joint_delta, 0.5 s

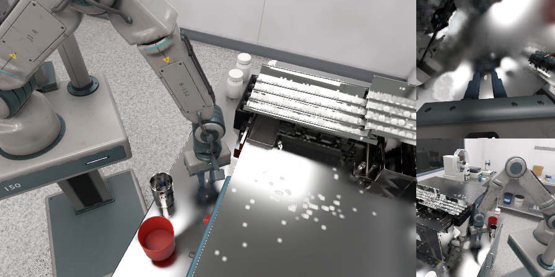R joints -56 43 5 116 -13 22 74, 294 388 827, 3 -1 -100, -4 -100 0, 22. Torso joints 556. Camera 679 205 1526, -57 27 -77, 41 91 2

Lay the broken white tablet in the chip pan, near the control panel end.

R498500499501500500501487
